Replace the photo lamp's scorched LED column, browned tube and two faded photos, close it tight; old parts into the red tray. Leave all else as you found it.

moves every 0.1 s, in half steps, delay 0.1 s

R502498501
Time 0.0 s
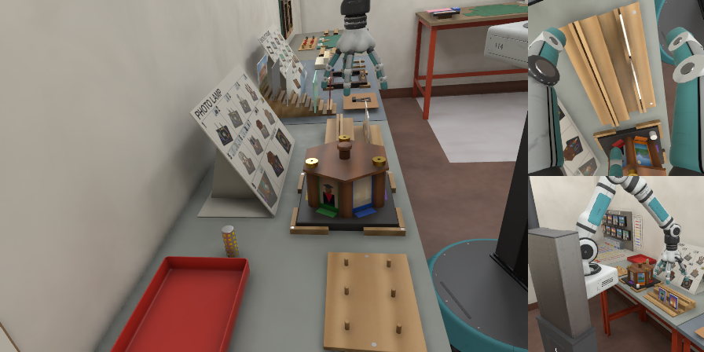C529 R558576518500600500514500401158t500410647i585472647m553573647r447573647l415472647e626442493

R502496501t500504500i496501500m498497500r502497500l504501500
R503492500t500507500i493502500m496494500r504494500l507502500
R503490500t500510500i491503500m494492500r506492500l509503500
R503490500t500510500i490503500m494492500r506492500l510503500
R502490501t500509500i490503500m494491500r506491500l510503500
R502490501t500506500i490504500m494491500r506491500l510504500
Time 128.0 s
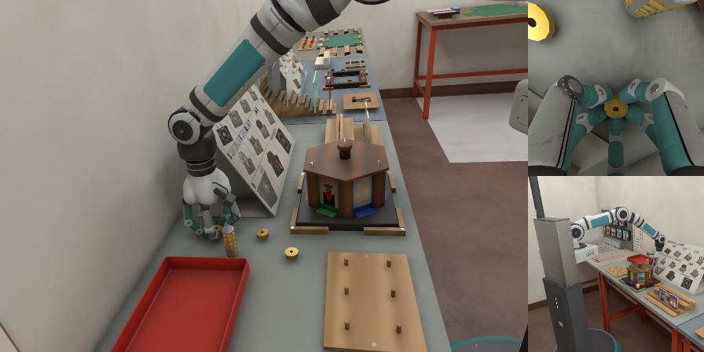C529 R458620418500600500405500532021t500480643i518494643m511515642r490514643l483494643e538499393

Rt500491504i510497504m507509505r492511505l489497505
Rt500496502i505499502m503504502r496505502l495499502
Rt500498501i501500500
R503498500t500499500i498501499
R503486500m500499500
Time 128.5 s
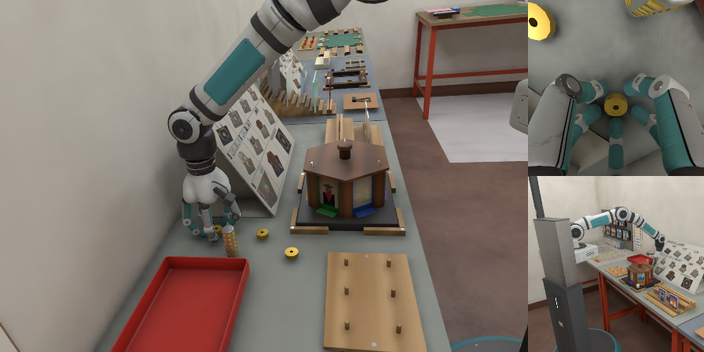C529 R457619418500600500405500532040t500472647i527491647m516523647r484523647l474492647e538499393

R504468498i500500499m501500500l499499500
R512448487t500497499i504499500m502502499r498502499l497499499
R522434474
R529422464
R535414463r500501500
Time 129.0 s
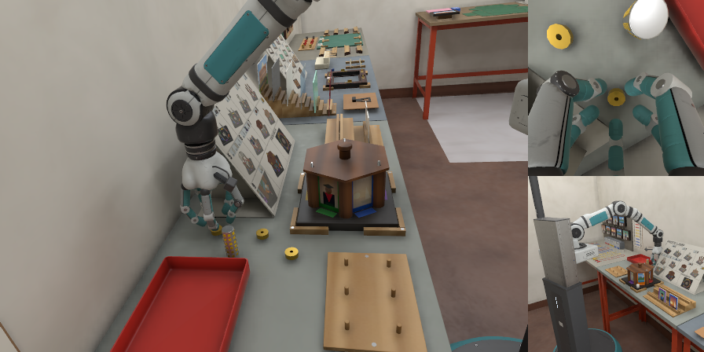C529 R461608414500600500405500532045t500469647i529491646m518524646r482525646l471491646e541489392

R544418471
R555428483
R570446503
R583460522
R592470534
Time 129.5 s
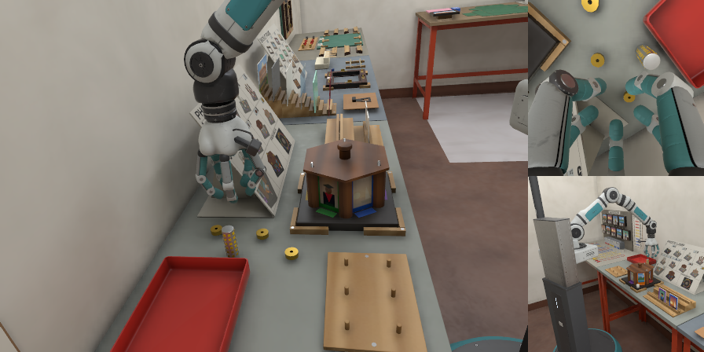C529 R475589410500600500405500532046t500469646i530491647m518525646r482525646l471491646e552466387

R595476540
R595480540
R595480540
R595478540
R595478540
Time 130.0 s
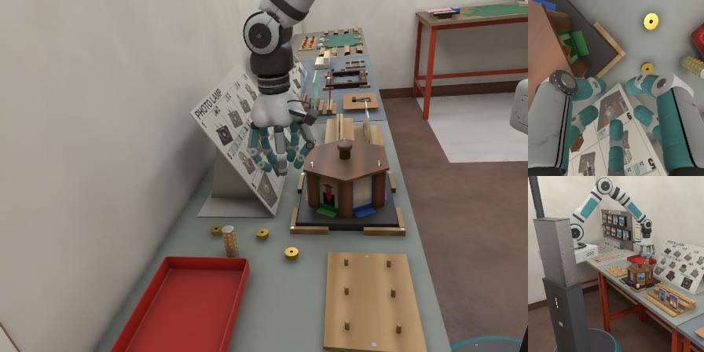C529 R501583420500600499405500532046t500469646i530491647m518525646r482525646l471491646e568452391

R595478540
R593478539
R590480537
R582482534
R562486527
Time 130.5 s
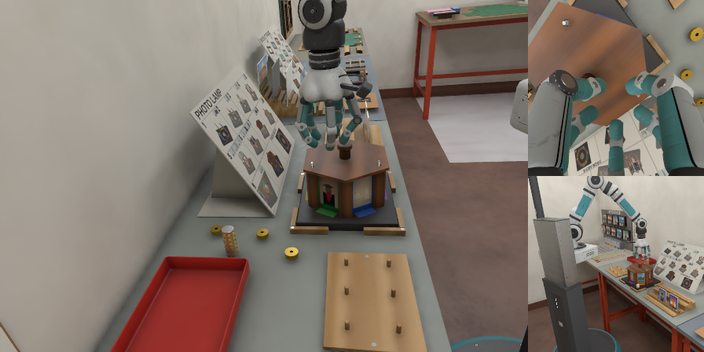C529 R526578431500600499405500532046t500469646i530491647m518525646r482525646l471491646e583443392

R540490517
R520496507
hold
R502498501
hold
hold
